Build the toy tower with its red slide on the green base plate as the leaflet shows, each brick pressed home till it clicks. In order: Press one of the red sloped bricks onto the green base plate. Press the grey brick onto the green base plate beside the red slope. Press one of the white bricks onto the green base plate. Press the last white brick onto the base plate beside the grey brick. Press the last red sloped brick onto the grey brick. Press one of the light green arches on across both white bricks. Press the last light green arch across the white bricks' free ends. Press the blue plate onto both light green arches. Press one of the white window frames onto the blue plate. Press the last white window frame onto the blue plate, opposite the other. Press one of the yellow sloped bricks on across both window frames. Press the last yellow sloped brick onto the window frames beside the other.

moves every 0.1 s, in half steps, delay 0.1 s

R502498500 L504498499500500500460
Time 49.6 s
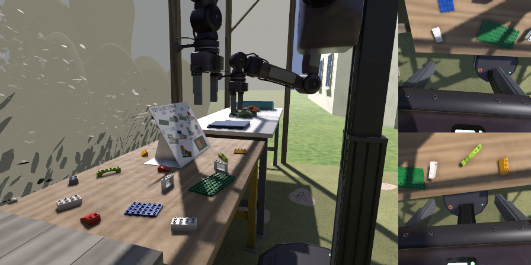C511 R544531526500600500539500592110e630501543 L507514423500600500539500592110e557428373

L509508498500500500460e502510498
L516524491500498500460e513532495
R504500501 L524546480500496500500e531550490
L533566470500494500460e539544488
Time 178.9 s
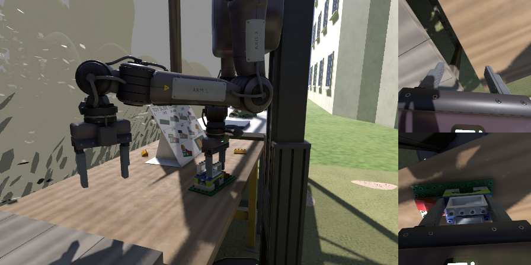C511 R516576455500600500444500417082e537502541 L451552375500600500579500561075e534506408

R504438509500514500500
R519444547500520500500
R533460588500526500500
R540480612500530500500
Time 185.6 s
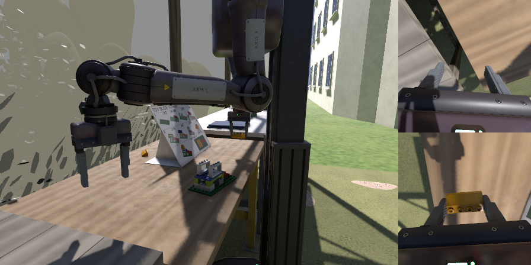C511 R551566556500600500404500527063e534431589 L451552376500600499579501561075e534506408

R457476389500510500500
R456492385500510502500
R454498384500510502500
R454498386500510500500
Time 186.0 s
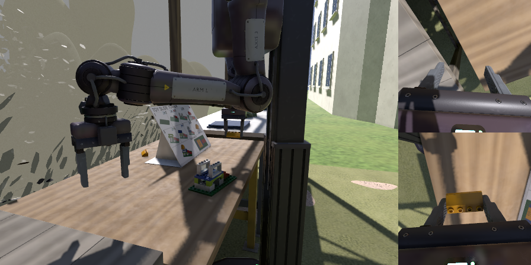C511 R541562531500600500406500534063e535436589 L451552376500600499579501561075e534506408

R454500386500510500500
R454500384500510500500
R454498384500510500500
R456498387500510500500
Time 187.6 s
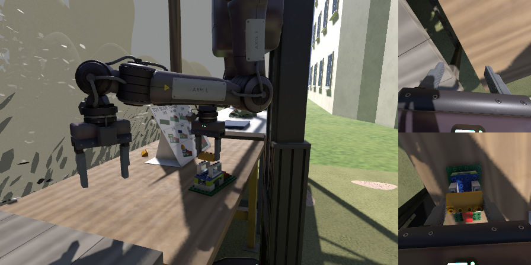C511 R509564455500600500417500556063e542502539 L451552376500600500579501561075e534506408

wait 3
R502500502
hold
R502500502
hold
hold
R500502500500500498500
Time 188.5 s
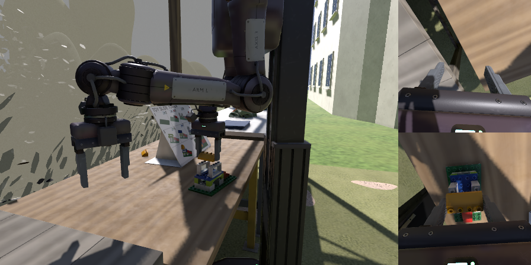C511 R509565456500600500417500556063e542502539 L451552376500600500579501561075e534506408

R500506500
R500506498
R500506500
R500508500
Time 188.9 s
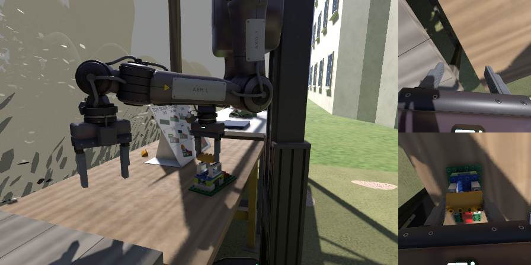C511 R509566455501600500417501556063e543502538 L451552375500600500579501561075e534506408

R502508502
R502506500
R502504500
hold
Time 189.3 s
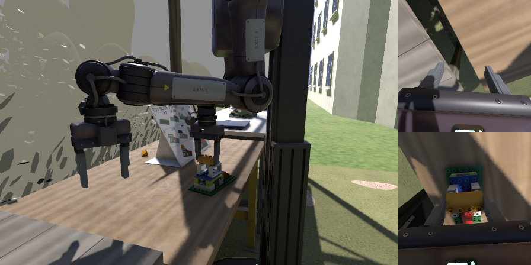C511 R508567455501600500417501556063e543502538 L451552375500600500579501561075e534506408

hold
R502500500
R500502500
hold
R500502500
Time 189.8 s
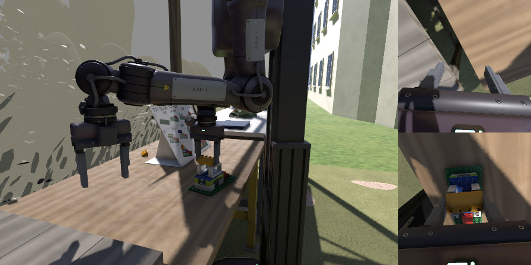C511 R508568455501600500417501556063e542502538 L451552375500600500579501561075e534506408

R502504502
R501504504502498500500
R502502500502500500500
R505504497500506500500
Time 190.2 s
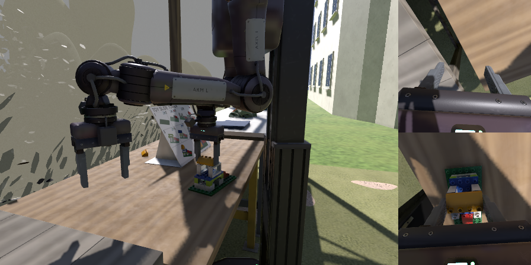C511 R508568455501600500417500556063e542502537 L451552375500600500579501561075e534506408

R504506499500504500500
R502510502500498500500
R502514502
R502514502
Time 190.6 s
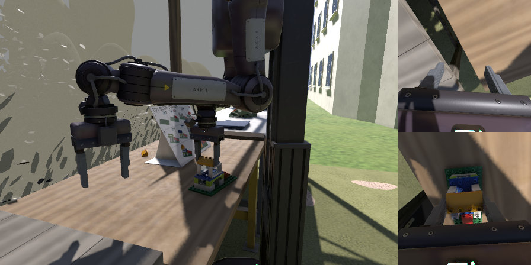C511 R508569455501600500418500557063e542502537 L451552376500600500579501561075e534506408

R502512502
hold
hold
R501506504
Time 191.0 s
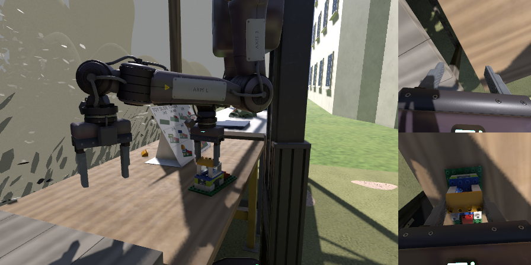C511 R508569455501600500418501557063e542502537 L451552376500600499579501561075e534506408

R503502505502500500512
hold
hold
hold
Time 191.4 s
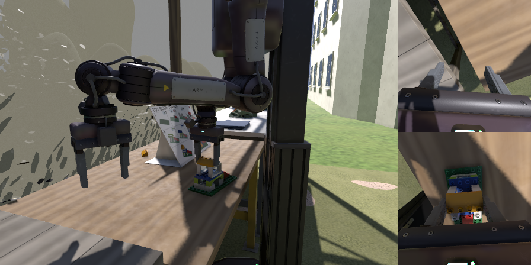C511 R508569455500600500418500557063e542502538 L451552375500600500579500561075e534506408

R502502502
hold
R502494500500500500505
R502472500
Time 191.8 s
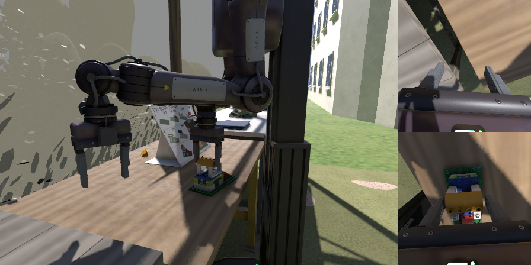C511 R508569455501600500418500557080e542502537 L451552375500600500579500561075e534506408

R501450504500496500500
R498450522500486500500
R493464544500472500500
R487480563500454500500
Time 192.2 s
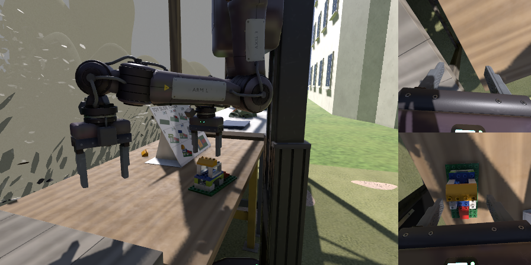C511 R507560458501600500413500550080e545501538 L451552375500600500579500561075e534506408

R484492576500442500500
R483500582502436500500
R484502580502436502500
R482506580500436502500
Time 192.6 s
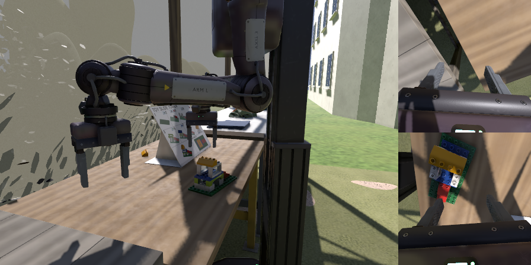C511 R503558477500600501400500502080e561494543 L451552376500600500579500561075e534506408

R482512580500436500500
R484520578502436500500
R485528573502436500500
R486536560500438500500
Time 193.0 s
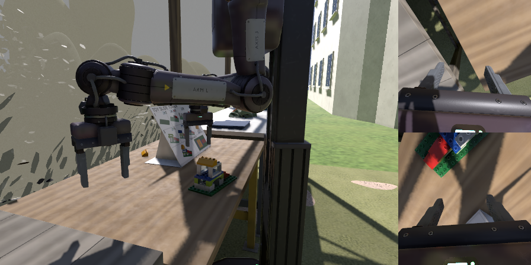C511 R500563494500600501411500454080e569491541 L451552376500600500579501561075e534506408

R489542543500442502500
R495538524502452502500
R500532512502466500500
R502520502500480500500
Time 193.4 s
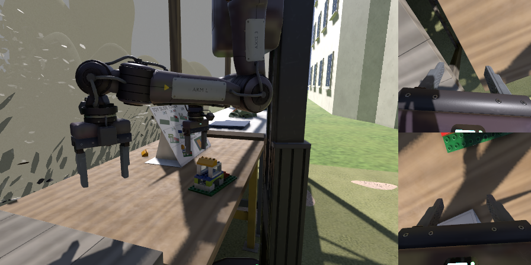C511 R498571500499600501432500427080e562490550 L451552376500600499579501561075e534506408

R502510498500490500500
hold
hold
hold
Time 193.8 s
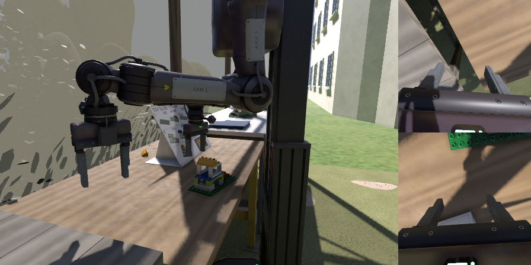C511 R498573500499600501437500422080e558490554 L451552376500600499579501561075e534506408

hold
Re488502510
Re465498523
Re450496533
Re444492533
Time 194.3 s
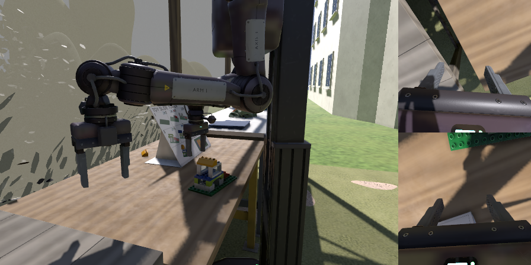C511 R498573500499600501437500422080e555489556 L451552376500600499579501561075e534506408

Re442490533
Re441486531
Re441486527
Re442484523
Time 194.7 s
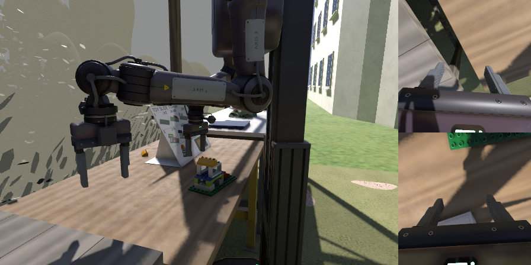C511 R498573500499600501437500422080e542487564 L451552376500600499579501561075e534506408

Re443484521
Re443482519
Re444482515
Re445480511
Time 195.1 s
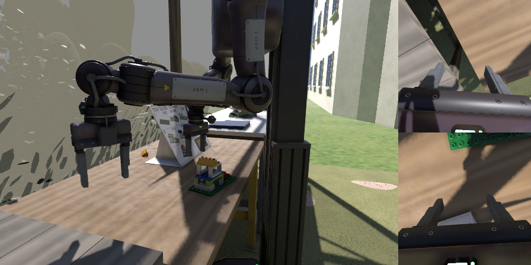C511 R498573500499600501437500422080e529483569 L451552376500600499579501561075e534506408

Re445480509
Re447478508
Re448478504
Re453482501
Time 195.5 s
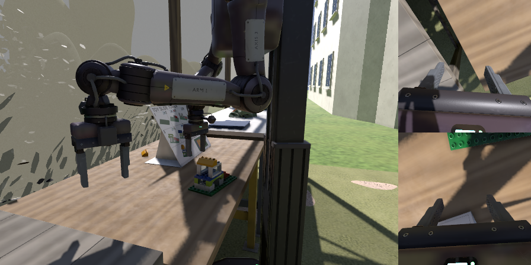C511 R498573500499600501437500422080e517478571 L451552376500600499579501561075e534506408

hold
hold
hold
R485500493
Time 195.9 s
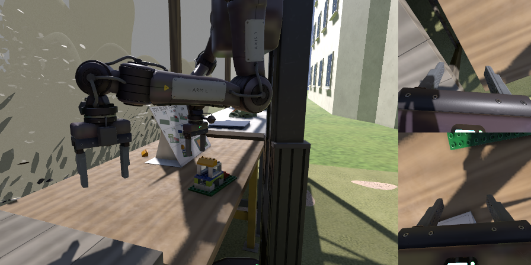C511 R498573500499600501437500422080e511476571 L451552376500600499579501561075e534506408

R464500485
R440500475
R419500469
R399498465e441516451
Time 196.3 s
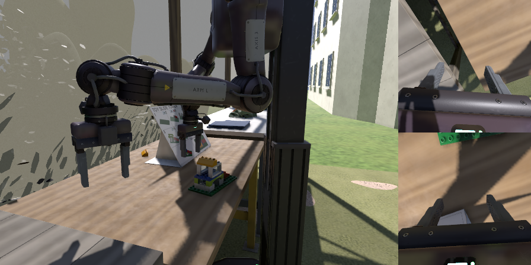C511 R490573497499600501437500422080e507479567 L451552376500600499579501561075e534506408

R387498465
R381496472500494500500
R380494486498486500500
R380490506498476500500
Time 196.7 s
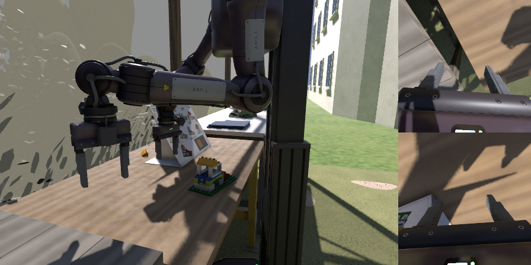C511 R462573490500600501440500420080e491481553 L451552376500600499579501561075e535506408

R381486525500470500500
R389484543500468502500
R396484558500468502500
R405484575500468500500
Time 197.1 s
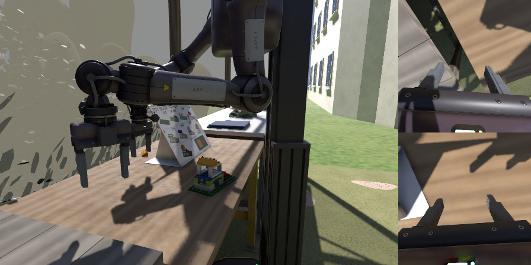C511 R439570495500600500457500410080e483476549 L451552376500600499579501561075e535506408

R419486588500468500500
R442492604500468502500
R466498616500468502500
R492504621500468500500
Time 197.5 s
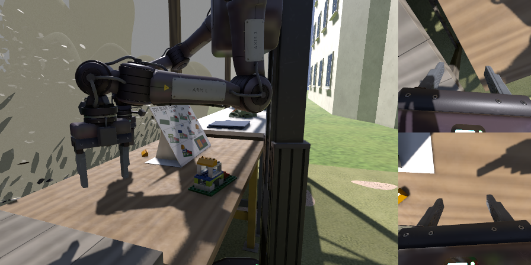C511 R421568514500600500480500402080e478469551 L451552376500600500579500561075e535506408

R514510621500468500500
R529516620500468502500
R538520616500468500500
R534524601500470500500
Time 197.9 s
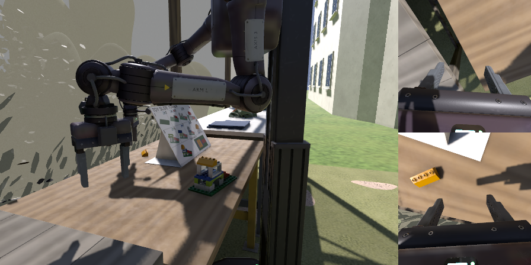C511 R423571545500600500507500400080e486464564 L451552376500600499579501561075e535506408

R529528586500472500500
R520528561502476500500
R513526535502482500500
R509520516500490500500
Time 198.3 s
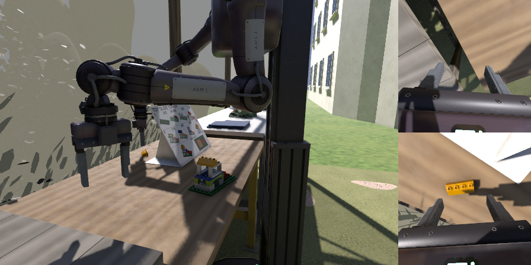C511 R428577561501600500525500403080e488464566 L451552376500600499579501561075e535506408

R505510505
R504504501
hold
hold
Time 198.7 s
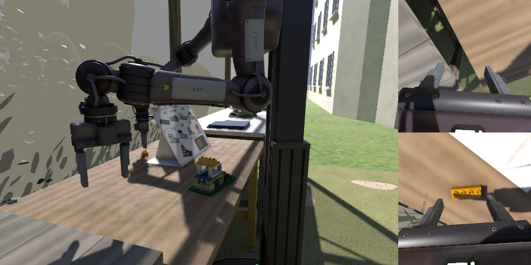C511 R429580563501600500530499405080e488465565 L451552376500600499579501561075e535506408

hold
hold
hold
R501496494
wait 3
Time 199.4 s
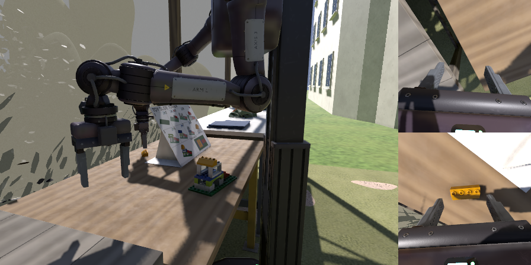C511 R429580563501600500530499404080e488465565 L451552376500600499579501561075e535506408

R504510499
R507524497502500502500
R507532495
R504534499
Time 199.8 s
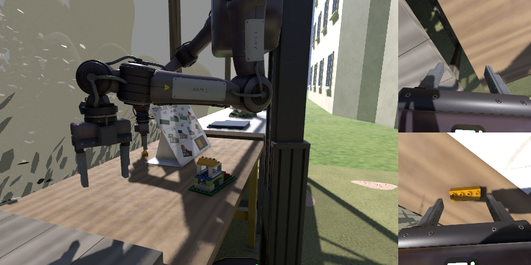C511 R430584563500600500530500404080e487468563 L451552376500600499579501561075e535506408

R503530496
R500522498
R502512498
R504506499
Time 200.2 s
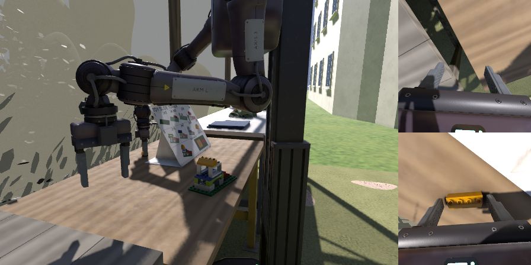C511 R430590562500600500530500404080e486471558 L451552376500600499579501561075e535506408

hold
hold
R500498498500500500460
R500498498500500500460
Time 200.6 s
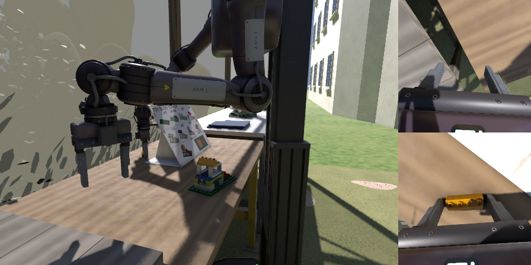C511 R430591563500600500530500404080e486471558 L451552376500600499579501561075e535506408

R503498496500500500460
hold
hold
R502496498500500502460
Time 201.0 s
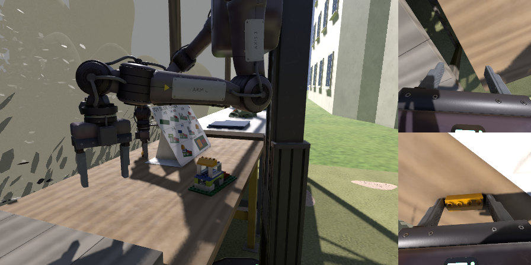C511 R430591562500600500530500404064e485471558 L451552376500600499579501561075e535506408

R502496498500500500490
R502498498500500500490
R500498498500500500490
hold
